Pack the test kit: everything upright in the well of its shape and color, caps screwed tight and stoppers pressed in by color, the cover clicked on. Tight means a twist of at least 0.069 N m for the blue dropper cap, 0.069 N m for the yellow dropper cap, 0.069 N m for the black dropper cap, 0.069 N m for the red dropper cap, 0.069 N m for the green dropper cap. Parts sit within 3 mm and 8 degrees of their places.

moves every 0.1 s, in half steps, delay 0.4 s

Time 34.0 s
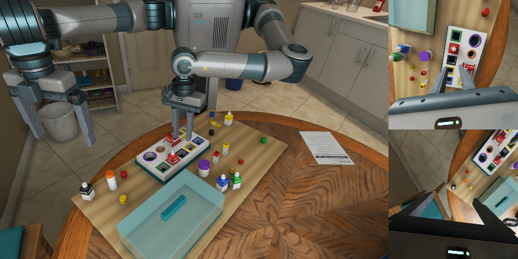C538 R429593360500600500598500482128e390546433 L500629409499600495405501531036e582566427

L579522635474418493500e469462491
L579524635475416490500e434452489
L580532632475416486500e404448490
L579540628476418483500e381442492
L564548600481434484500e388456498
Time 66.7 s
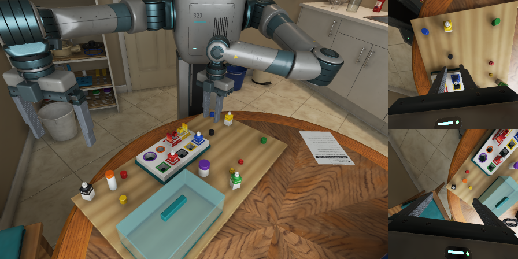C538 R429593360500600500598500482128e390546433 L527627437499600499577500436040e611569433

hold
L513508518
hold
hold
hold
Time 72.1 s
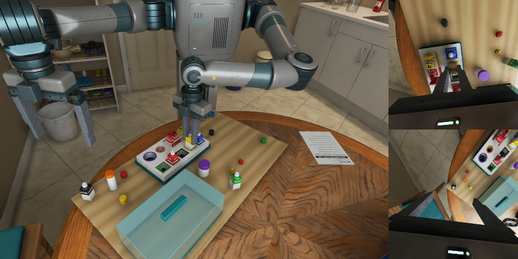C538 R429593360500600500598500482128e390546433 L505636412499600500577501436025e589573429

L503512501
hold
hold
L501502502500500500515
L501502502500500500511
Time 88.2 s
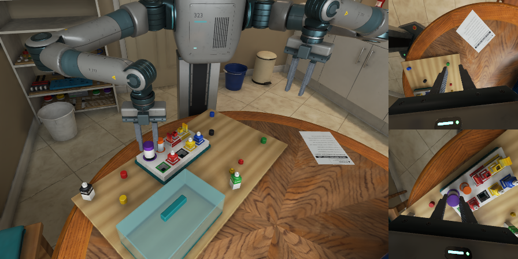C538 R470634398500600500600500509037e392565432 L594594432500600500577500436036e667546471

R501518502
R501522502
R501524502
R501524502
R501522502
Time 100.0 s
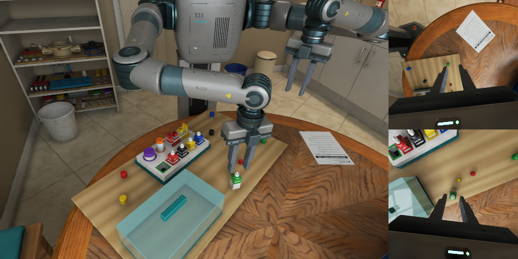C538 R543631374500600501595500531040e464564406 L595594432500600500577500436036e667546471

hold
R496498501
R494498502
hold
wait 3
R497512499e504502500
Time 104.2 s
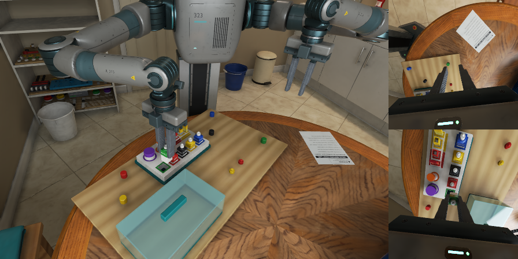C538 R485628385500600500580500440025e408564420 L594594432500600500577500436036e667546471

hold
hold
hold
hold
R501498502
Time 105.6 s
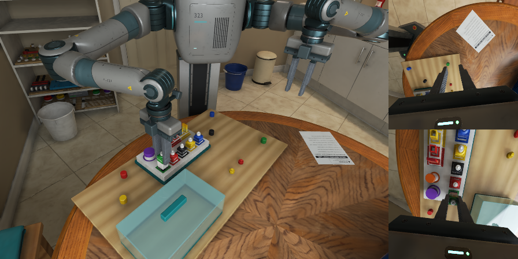C538 R483635385500600500577500436025e406567422 L594594432500600500577500436036e667546471

R501522502
R501524502
R501524502
R500522500
R498518501
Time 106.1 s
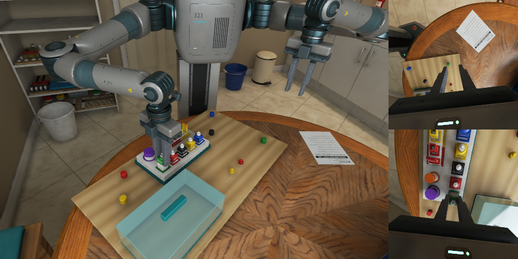C538 R483637385500600500577500437025e407568422 L594594432500600500577500436036e667546471

R499512503
hold
hold
R501500502
hold
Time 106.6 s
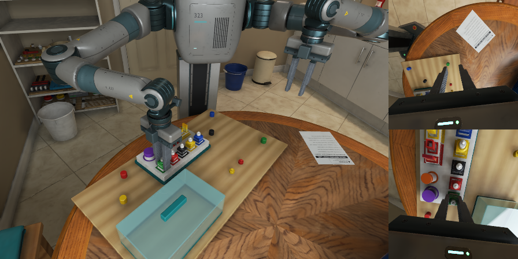C538 R483641385500600500577500437025e407570422 L594594432500600500577500436036e667546471

hold
R501500502500500500515
R501500502500500500511
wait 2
R499488503
R499468503
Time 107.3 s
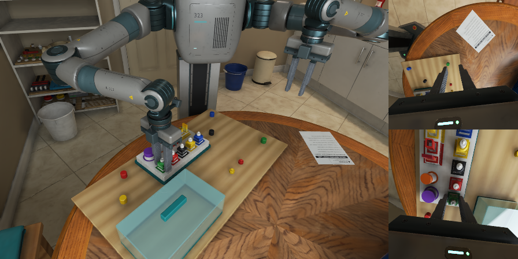C538 R483642385500600500577500437039e407571422 L594594432500600500577500436036e667546471

R496438501500494500500
R491404499500486500500
R466400496500462500500e475448507
R428426491500430500500e452452525
R392472488500402500500
R372514485500386500500
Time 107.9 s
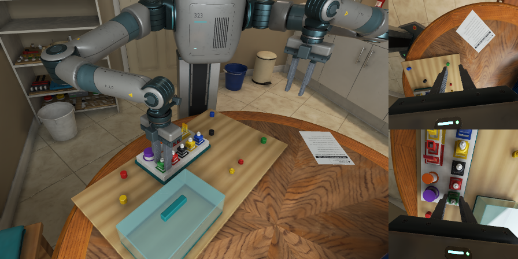C538 R483639385500600500578500437036e407569422 L594594432500600500577500436036e667546471

R368544484502378499500
R370566485500376500500
R391574488500392500500
R424574493500420500500
R458558497500452500500
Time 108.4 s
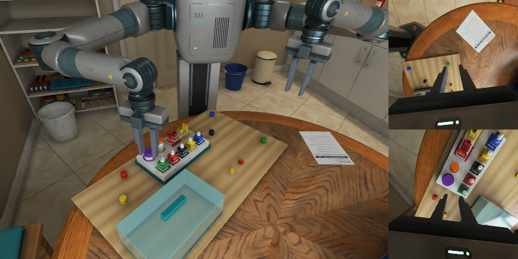C538 R470628383500600500597500476036e397562427 L595594432500600500577500436036e667546471

hold
R494516500498490501500
hold
hold
hold
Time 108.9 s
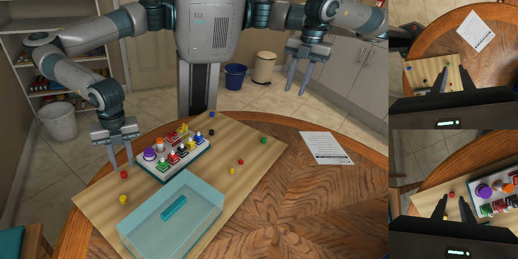C538 R452641381501600501592499539036e387566436 L594594432500600500577500436036e667546471

R501510502e508500493
R501524502
R501536502
R501540502
R501530502
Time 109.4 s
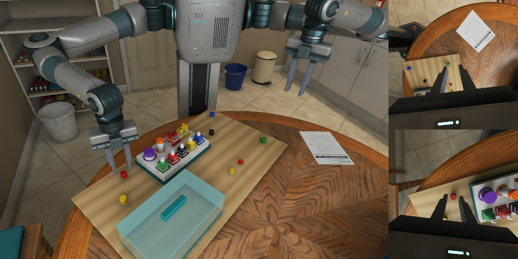C538 R451643381500600500590500543036e387567437 L594594432500600500577500436036e667546471

hold
hold
R501500502
hold
R501498502500500500474
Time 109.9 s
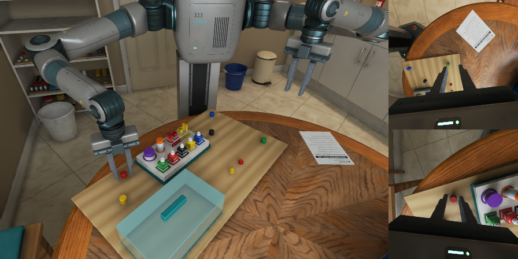C538 R451649380500600500590500543036e388568437 L594594432500600500577500436036e667546471

hold
hold
hold
hold
hold
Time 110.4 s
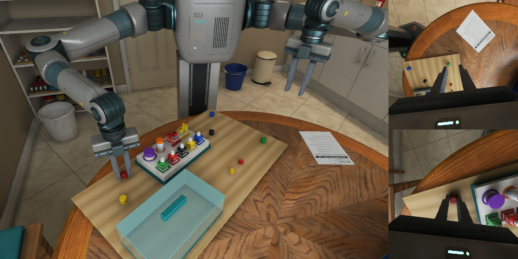C538 R451650380500600500590500543020e388569437 L594594432500600500577500436036e667546471

R501478502
R505456502500492500500
R528428511500460500500
R555410522500422500500
R589408532500392500500e536466460
R614418540500374500500e553468448
R628430543500368500500e570470437
R634438547501366502500
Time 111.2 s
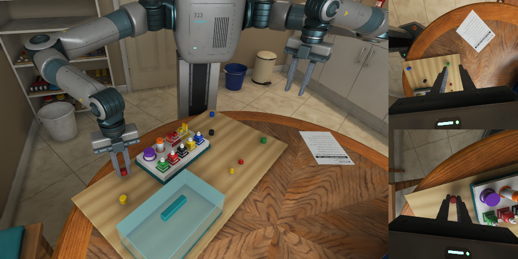C538 R452645381501600500588499547020e388567437 L594594432500600500577500436036e667546471

R636448548500366500500
R632460548500370500500
R605490539500398500500
R570514527500432500500
R535522514500464500500
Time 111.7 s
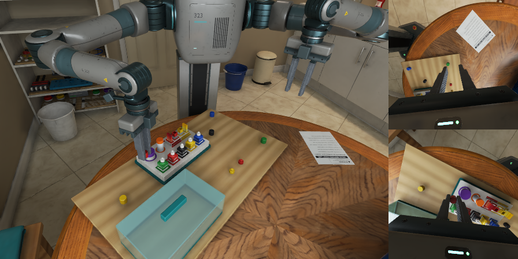C538 R471630387500600500530500595020e396561428 L594594432500600500577500436036e667546471

R515516507
hold
hold
hold
hold
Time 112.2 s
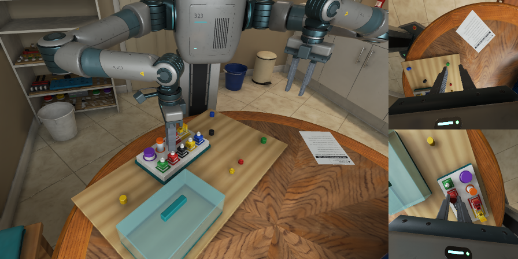C538 R490628394499600500468500595020e409561419 L595594432500600500577500436036e667546471

R499500503499500498500
R498502501
R498508501
R500512500
R501516502
R501518502
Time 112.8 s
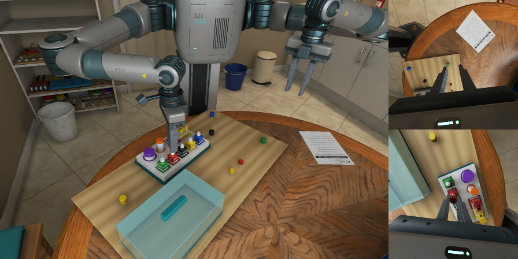C538 R491629394500600500466500594020e410562419 L595594432500600500577500436036e667546471

R499518503
R499518503
hold
hold
hold
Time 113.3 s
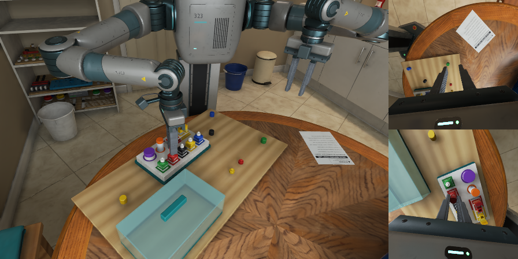C538 R491632394500600500466501594020e409563420 L595594432500600500577500436036e667546471

R501502502500528500500
R501502502500558500500e504502499
R501502502500598500500
R499502503500626500500
R498502501500646500500
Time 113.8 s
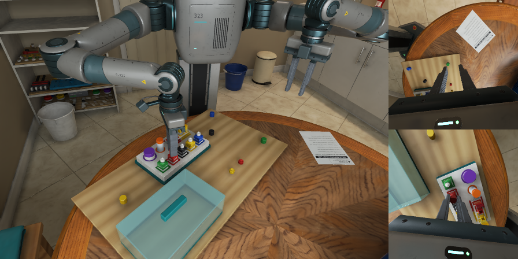C538 R491634394500600499466501594020e409564420 L595594432500600500577500436036e667546471

R498502501500654500500
R498502501500658500500e504514500
R499502503500660500500
R499502503500660500500
R499502503500660500500
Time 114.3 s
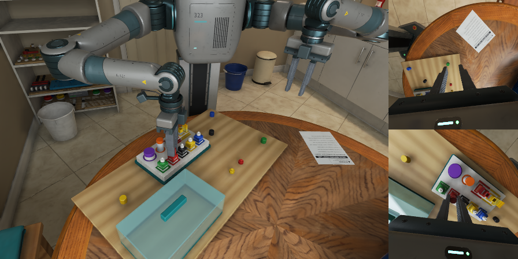C538 R491634394500600500533500594020e409565420 L595594432500600500577500436036e667546471

R498502501501660502500e506512498
R498502501501660502500
R498502501501660502500
R499502503500660500500
R499502503498660501500
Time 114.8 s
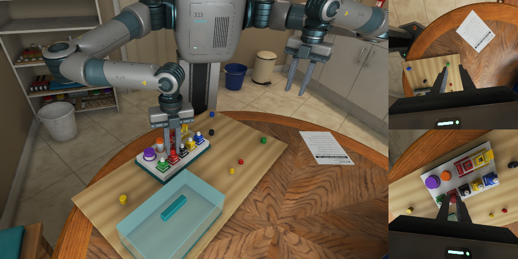C538 R491634394500600500598500520020e410568420 L595594432500600500577500436036e667546471

R499502503498656501500e505518502
R499502503501642502500
R499502503501618502514
R499502503500580500509
R499500503500546500500
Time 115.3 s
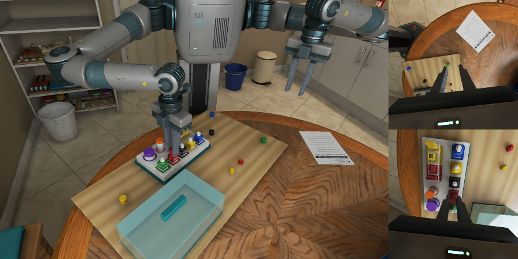C538 R491634394500600500567500426020e410571420 L595594432500600500577500436036e667546471

hold
R501496502500502500500
R501498502500474500500
R501498502500440500500
R500498500500402500500e500486496
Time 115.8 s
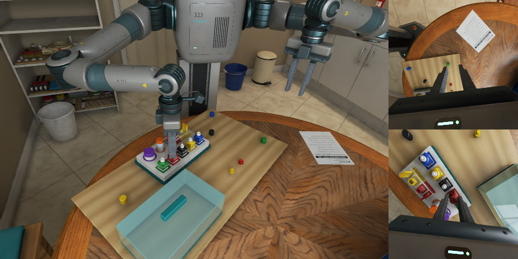C538 R491635394500600500510500401029e410573421 L594594432500600500577500436036e667546471

R501498502500370500500
R499498503500352500500
R499498503500342500500
R498498501500338500500e499480496
R500498500500336500500
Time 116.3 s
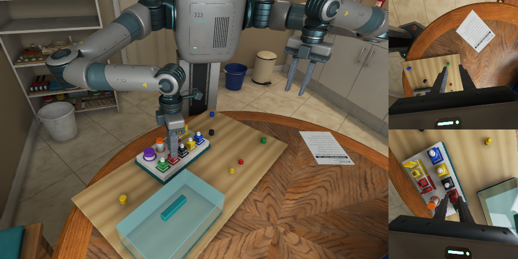C538 R491634394500600500539500408029e410573421 L595594432500600500577500436036e667546471

R500498500500336500500
R501498502500336500500
R499498503502336499500
R499498503502336499500
R499498503500336500500e501486497
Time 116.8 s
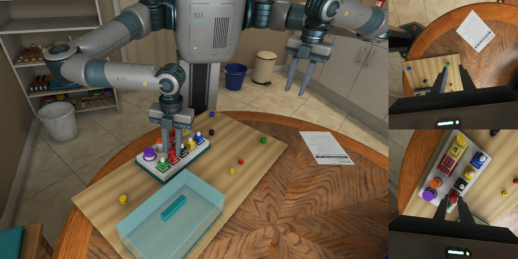C538 R491634394500600500599500487029e410569420 L594594432500600500577500436036e667546471

R501498502500336500500
R501498502500336500500
R501498502500336500500
R499498503499336498500e497484499
R498498501499336498500
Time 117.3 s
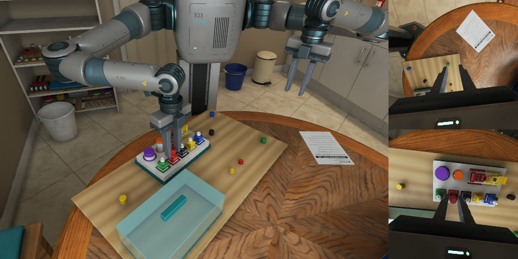C538 R491634394500600500559500581029e410567420 L594594432500600500577500436036e667546471

R498498501499336498500
R499498503500336500500
R501498502500336500500
R501498502500336500500e505488496
R501498502500336500500
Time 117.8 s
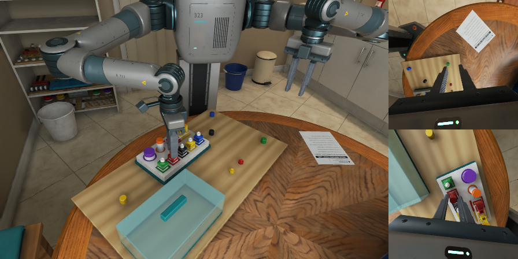C538 R491634394500600500457500590029e409564420 L595594432500600500577500436036e667546471

R499498503500340500500
R499498503499354498500
R499498503500378500481
R498498501500418500500
R499498503500454500500
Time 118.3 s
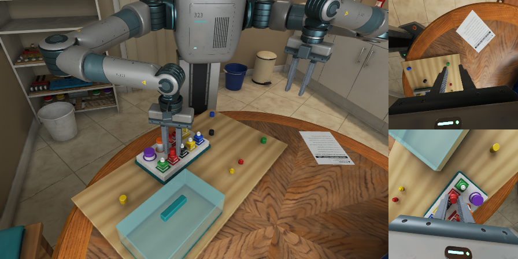C538 R491634394500600500400500505029e410562419 L594594432500600500577500436036e667546471

hold
hold
hold
hold
hold
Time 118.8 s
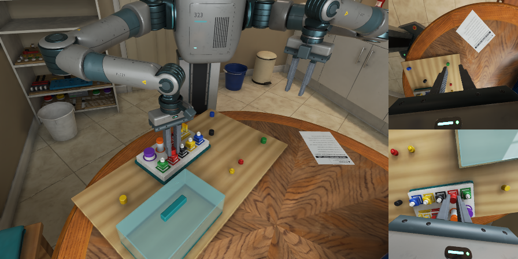C538 R491634394500600500417500444020e410561419 L595594432500600500577500436036e667546471

R500498500500528500500e503494497
R500500500500560500500 Le500496500
R500498500500602500500
R500498500498630501500
R499500503498650501500
R499500503498658501500
R499500503500662500500
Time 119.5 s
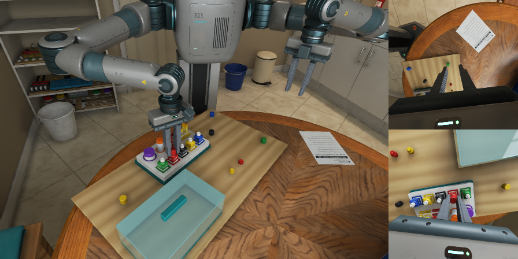C538 R491634394500600501413501451020e410560419 L595594432500600500577500436036e667546471

R499500503500664500500
R501498502500664500500
R501498502500664500500e506508498
R501498502500664500500
R501498502500664500500
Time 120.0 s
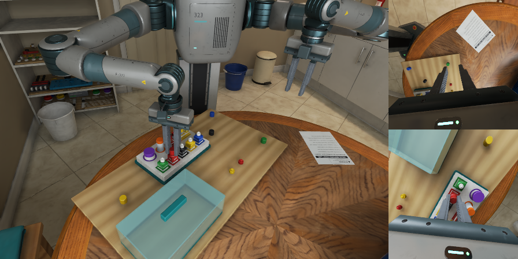C538 R491634394501600500409501541020e409562420 L594594432500600500577500436036e667545471

R501498502500664500500
R501498502500664500500
R501500502500664500500
R501500502500664500500e504516500
R501500502500664500500
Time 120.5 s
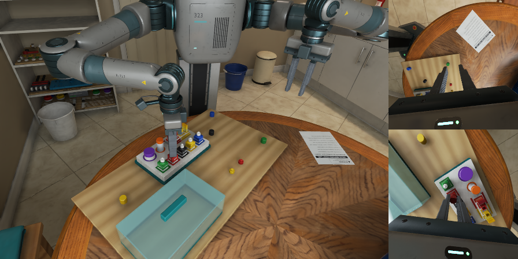C538 R491634394500600499492501600020e409565420 L594594432500600500577500436036e667546471

R501498502500664500500
R501498502500664500500e502510499
R501498502499664498500
R501498502499664498500
R501498502499664498500
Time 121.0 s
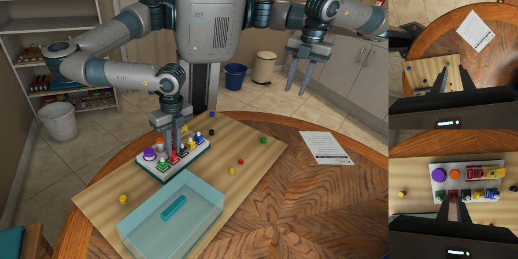C538 R491634394499600499584501554020e410568420 L594594432500600500577500436036e667545471

R499498503500664500500
R499500503500660500500
R501500502500644500500e503516503
R501500502498622501515
R501498502498582501509
